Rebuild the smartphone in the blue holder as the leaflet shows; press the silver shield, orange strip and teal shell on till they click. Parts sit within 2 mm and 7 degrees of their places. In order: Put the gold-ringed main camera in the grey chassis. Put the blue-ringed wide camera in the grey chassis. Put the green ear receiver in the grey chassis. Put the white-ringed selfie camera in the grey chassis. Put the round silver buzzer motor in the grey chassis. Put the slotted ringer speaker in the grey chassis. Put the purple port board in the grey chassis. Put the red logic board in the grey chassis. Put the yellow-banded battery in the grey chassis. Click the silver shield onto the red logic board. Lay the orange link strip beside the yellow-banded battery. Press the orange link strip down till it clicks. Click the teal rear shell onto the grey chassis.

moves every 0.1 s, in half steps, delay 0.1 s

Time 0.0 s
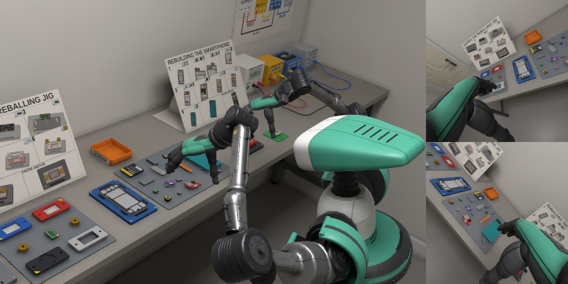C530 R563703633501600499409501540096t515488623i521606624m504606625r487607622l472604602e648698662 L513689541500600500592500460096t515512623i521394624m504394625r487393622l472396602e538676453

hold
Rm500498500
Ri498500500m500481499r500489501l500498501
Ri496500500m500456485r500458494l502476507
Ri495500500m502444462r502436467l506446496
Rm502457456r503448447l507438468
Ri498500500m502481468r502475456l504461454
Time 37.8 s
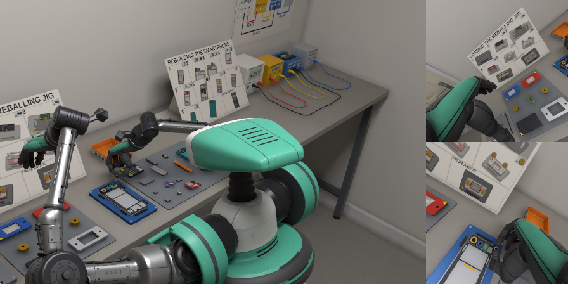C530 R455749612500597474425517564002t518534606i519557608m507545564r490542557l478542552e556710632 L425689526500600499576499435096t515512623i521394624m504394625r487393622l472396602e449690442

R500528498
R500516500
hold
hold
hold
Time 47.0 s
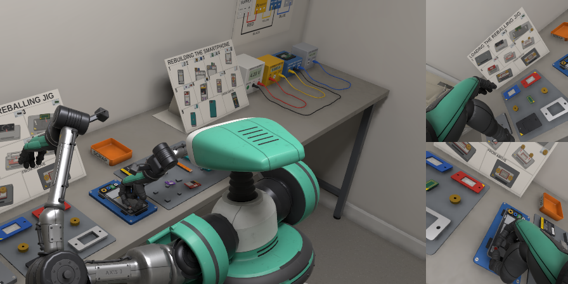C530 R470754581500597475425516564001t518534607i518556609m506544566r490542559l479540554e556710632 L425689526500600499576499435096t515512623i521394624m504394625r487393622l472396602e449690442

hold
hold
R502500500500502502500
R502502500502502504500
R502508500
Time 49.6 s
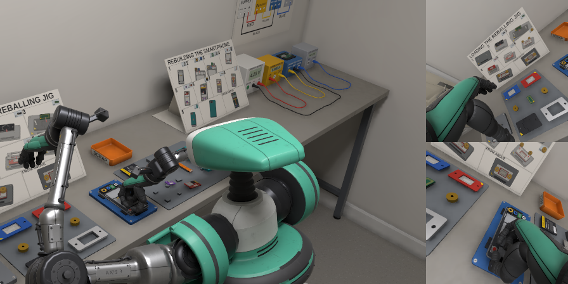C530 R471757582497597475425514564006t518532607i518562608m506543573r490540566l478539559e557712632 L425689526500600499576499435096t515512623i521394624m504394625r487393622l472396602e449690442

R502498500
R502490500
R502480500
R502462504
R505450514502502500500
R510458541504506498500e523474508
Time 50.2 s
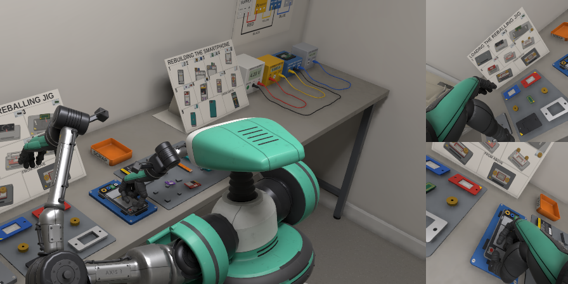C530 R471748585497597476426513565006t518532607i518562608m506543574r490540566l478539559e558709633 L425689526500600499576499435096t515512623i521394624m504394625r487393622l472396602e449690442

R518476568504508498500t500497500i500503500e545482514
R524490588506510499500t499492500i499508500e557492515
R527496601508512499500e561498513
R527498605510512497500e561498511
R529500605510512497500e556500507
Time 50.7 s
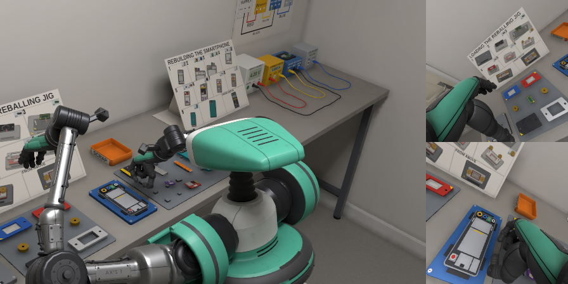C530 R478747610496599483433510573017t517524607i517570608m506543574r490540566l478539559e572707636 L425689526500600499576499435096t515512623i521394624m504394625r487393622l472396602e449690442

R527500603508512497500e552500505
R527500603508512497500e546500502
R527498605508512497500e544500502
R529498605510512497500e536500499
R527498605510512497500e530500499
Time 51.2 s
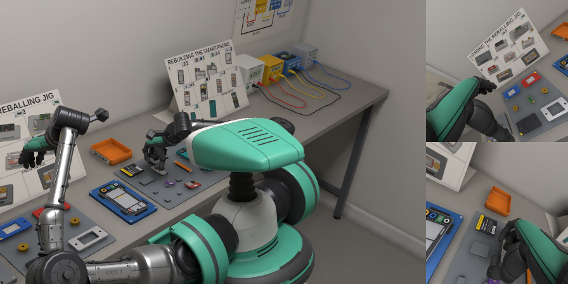C530 R484747636498600490440506580017t517524607i517570608m506543574r490540566l478539559e584707637 L425689526500600499576499435096t515512623i521394624m504394625r487393622l472396602e449691442

R527498603508512497500e524498498
R527502603508512497500e516500499
R525500601508512497500
R523508586508512497500
R518516568506508497500
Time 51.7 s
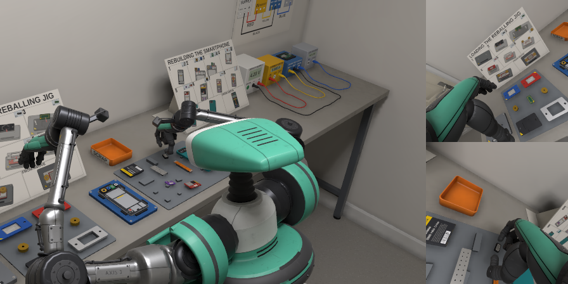C530 R491748664501600498450502587017t517524607i517570608m506543574r490540566l478539559e589707637 L425689526500600499576499435096t515512623i521394624m504394625r487393622l472396602e449691442

R511528539504504498500
R505532516
R502528504502502500500
R500516500
hold
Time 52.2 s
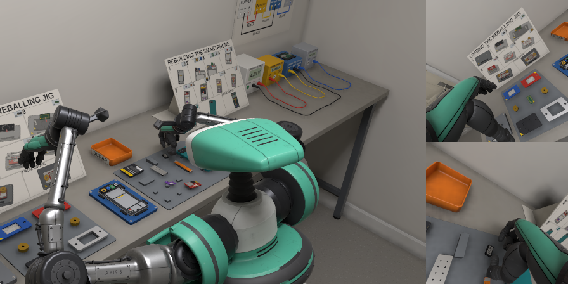C530 R492754668501600500452501587017t517524607i517570608m506543574r490540566l478539559e589710637 L425689526500600499576499435096t515512623i521394624m504394625r487393622l472396602e449691442

R500502498
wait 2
R500500500
R500504500500498500500
R500512498
R502518498
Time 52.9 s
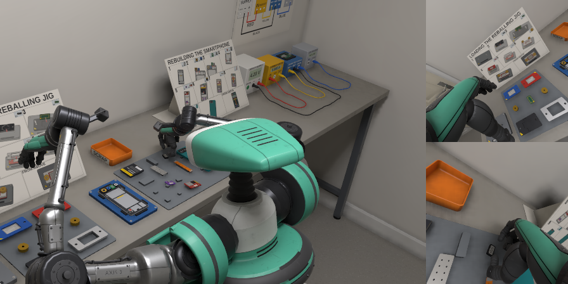C530 R492756668501600500451501587017t517524607i517570608m506543574r490540566l478539559e589710637 L425689526500600499576499435096t515512623i521394624m504394625r487393622l472396602e449691442

R500520500
R500518500t501503500i501497500
R500514500t501505500i501494500
R500508500
Ri500494500
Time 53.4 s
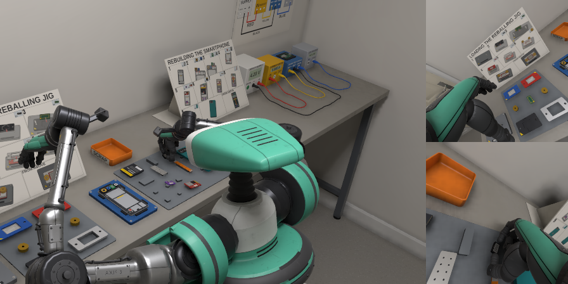C530 R492760668501600500451501587011t518528607i518565608m506543574r490540566l478539559e589711636 L425689526500600499576499435096t515512623i521394624m504394625r487393622l472396602e449691442

Ri501494500
Rt499497499i500499499
Rt500500498i501498498m500500499r500500499
Rt500502498i500498498m500500497r500500497l501500497
Rt500504499i500496499
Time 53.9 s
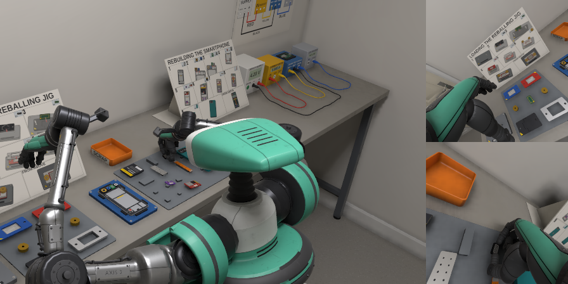C530 R492760668501600500451501587011t517527606i518563607m506543573r490540565l479539559e589711637 L425689526500600499576499435096t515512623i521394624m504394625r487393622l472396602e449691442

R500498500m500500497r500500497
R500492500i501495498m500500497r500500497l501500498
R500480500m500500497l500500498
R501460494m500500497r500500497l500500498e500482500
R499444484498498500500
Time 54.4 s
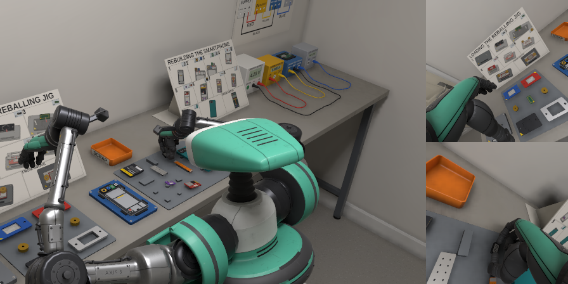C530 R492756667501600500451501587010t517529607i518563608m506543568r491540561l479539555e589710637 L425689526500600499576499435096t515512623i521394624m504394625r487393622l472396602e449691442

R494444459496494502500m500500497r500501498l500501498
R488458431494490501500
R484478410494488501500
R481492400492488503500m500501499r499501499l500501499
R481500394492486503500e488496501
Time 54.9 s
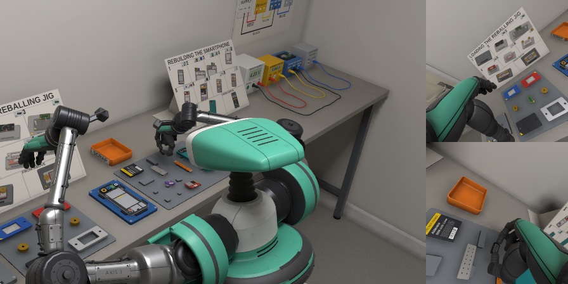C530 R489747649499600495444504583010t518529607i518563608m506543565r490541559l479540553e588708637 L425689526500600499576499435096t515512623i521394624m504394625r487393622l472396602e449691442

R481500394492486503500e484494501
R481500394492486503500e476498500
R481500394490486503500e474500502
R481500394490488503500e466498501
R481500396492488505500
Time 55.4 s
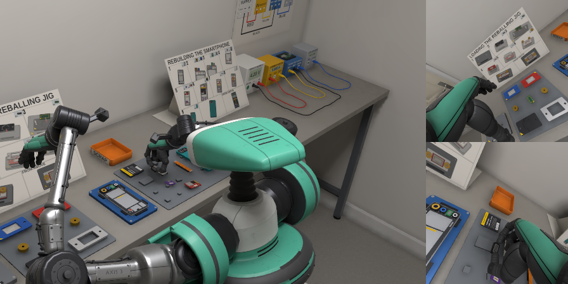C530 R484747620497599487434508575010t518529607i518563608m506544565r490541558l478541552e582707637 L425689526500600499576499435096t515512623i521394624m504394625r487393622l472396602e449690442

R481498394492486505500
R483502394492486505500
R482506406492488503500
R485512422494490503500
R490522449496494504500e476506498
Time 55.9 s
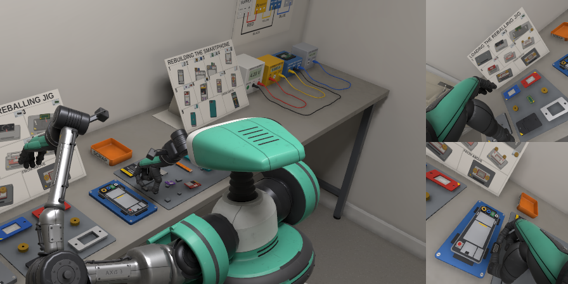C530 R479748594495598480426510566010t518529607i518563608m506544565r490541558l478541552e570709636 L425689526500600499576499435096t515512623i521394624m504394625r487393622l472396602e449690442

R496530476496496502500
R499526492
R500516498
R500508500
hold
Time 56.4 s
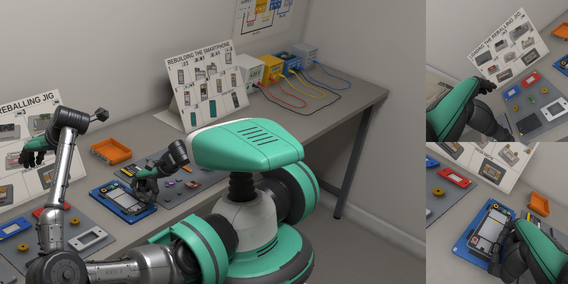C530 R479754591495597478424510565010t518529607i518563608m506544565r490541558l478541552e569710636 L425689526500600499576499435096t515512623i521394624m504394625r487393622l472396602e449690442

hold
hold
R502500500502500502500
R502504500504500504500
R502508500504500504500
R502512500
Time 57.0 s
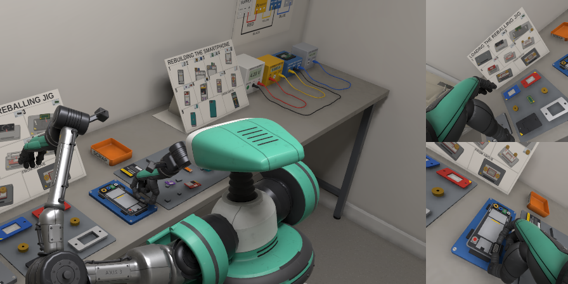C530 R479755591493598480424508565010t518529607i518563608m506544565r490541558l478541552e570711636 L425689526500600499576499435096t515512623i521394624m504394625r487393622l472396602e449690442

R502512502500500502500
R502508502
R500504502
R500502502
R500500504
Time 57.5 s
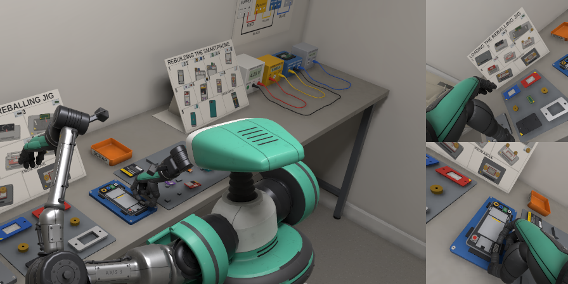C530 R479757591492598480424507565010t518529607i518563608m506544565r490541558l478541552e571712636 L425689526500600499576499435096t515512623i521394624m504394625r487393622l472396602e449690442

hold
hold
R500500500i500496498r500501499
Rt500501499i500499499r500501500
Rt500499500i500501500r500499500
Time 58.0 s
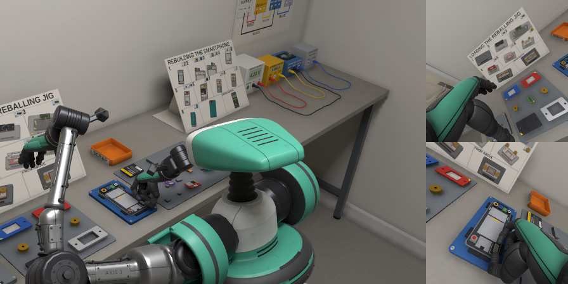C530 R479757592492598480424507565010t518529607i518563608m506544565r490542558l478541552e571712636 L425689526500600499576499435096t515512623i521394624m504394625r487393622l472396602e449690442

Rt500498500r500499500
Rt500497500i500502500
Ri500504500m500500502r500500502l500500502
Rm500499506r500499504
Rt499500500m500500506l500499505
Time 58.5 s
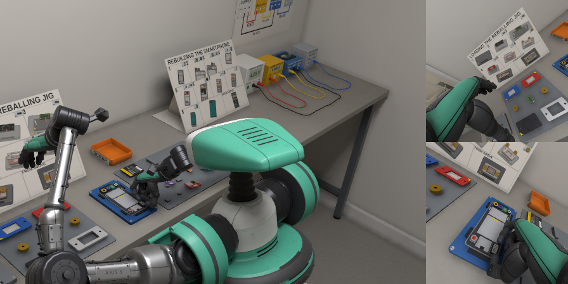C530 R479757592492598480424507565015t518526607i518567608m506543568r490540560l478541554e571712636 L425689526500600499576499435096t515512623i521394624m504394625r487393622l472396602e449690442

Ri499501500m500500506l500499503
Rm500500504r500500502l500500503
Rr500500502l500500502
Rm500500502r500500502
Rr500500502
R500498500r500500502l501500501
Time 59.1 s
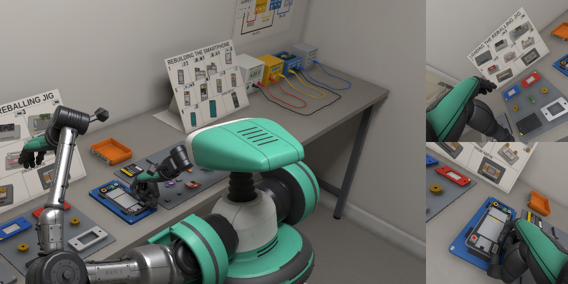C530 R479757592492598480424507565015t517526607i517568608m506543574r490540564l478540558e571712636 L425689526500600499576499435096t515512623i521394624m504394625r487393622l472396602e449690442

R500492500r500500502
R500482498
R499468494502500500500l500499501
R493460487504500500500
R480470472510502501500
R468488457516502501500t500503500i500497500e429480484
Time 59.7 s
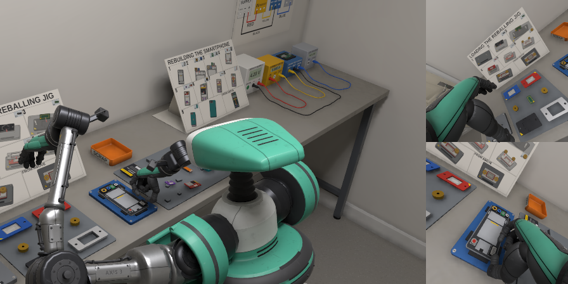C530 R477750589491598484424504565015t517526607i517568608m506544574r490540566l478539560e566709635 L425689526500600499576499435096t515512623i521394624m504394625r487393622l472396602e449690442

R468504455516502501500t500503499i500497499
R473510464514502501500t501512495i502489495m500500498r500501498l501500498
R486512481508500501500t500503500i500497500m499500500r500501500l501500500
R495508494t501506497i501493497m500500499r500500499l500500499
Rt500495502i499503502m500500501r500500501l500500501
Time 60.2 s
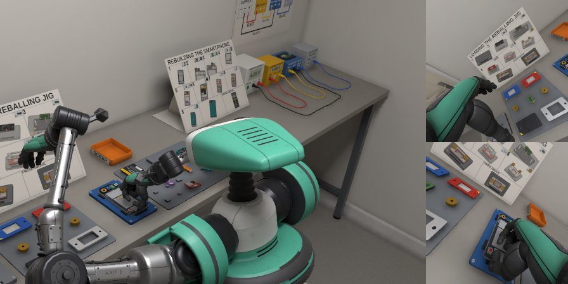C530 R471751582491599493425497566004t517533605i518561606m506543573r490541565l479539559e553708631 L425689526500600499576499435096t515512623i521394624m504394625r487393622l472396602e449690442

Rt500499500i500498500
Rt500497502i499503502r500500501
hold
hold
R502502500
R500504498
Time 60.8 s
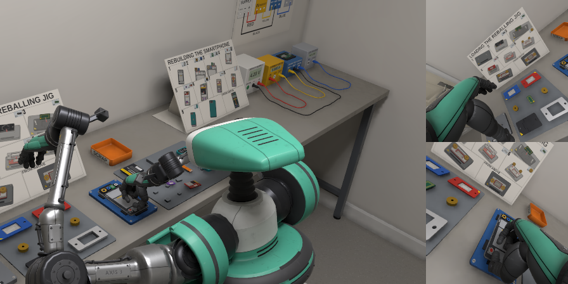C530 R471752582490599493425497566007t518531606i518562607m506543574r490540566l479539560e553708631 L425689526500600499576499435096t515512623i521394624m504394625r487393622l472396602e449690442

R500510498
R498518498
R498520498
R498518498
R500514500
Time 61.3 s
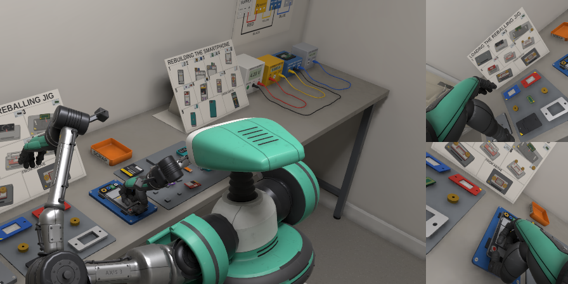C530 R471756581491599493425497566007t518531606i518562607m506543574r490540566l479539560e553710631 L425689526500600499576499435096t515512623i521394624m504394625r487393622l472396602e449690442

R500508500
hold
hold
Rt500503500i500498500
Rt500505500i501495500
hold
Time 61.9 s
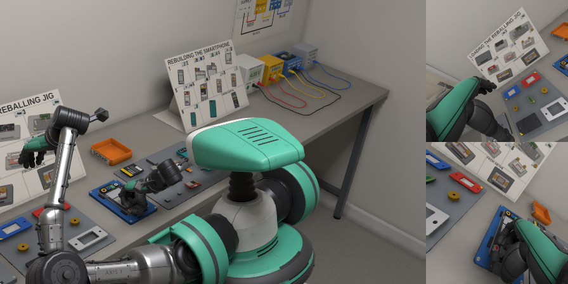C530 R471757581491599493425497566002t518534606i518560608m506543574r490540566l479539560e553711631 L425689526500600499576499435096t515512623i521394624m504394625r487393622l472396602e449690442

Ri501495500
Rt499500500i500498500
R500500500t500499499i500498499r500500499
Rt500501498i500497498m500500497r500500497l500500497
Rl501500497
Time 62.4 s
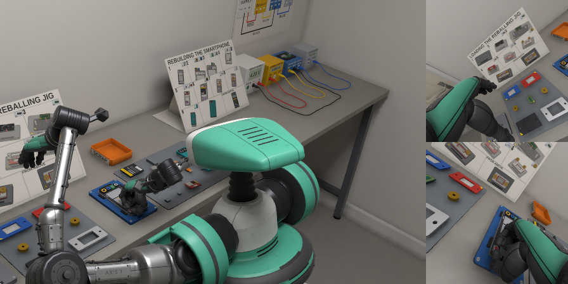C530 R471757582491599493425497566001t517534606i519558608m506543573r490540565l479539559e553711631 L425689526500600499576499435096t515512623i521394624m504394625r487393622l472396602e449690442

Rt501504499i501496499m500500497r500500497
Rm500500497r500500497l501501497
Rm500500497
Ri500496498m500500497r500500497
Rm500500497r500501497l500500498
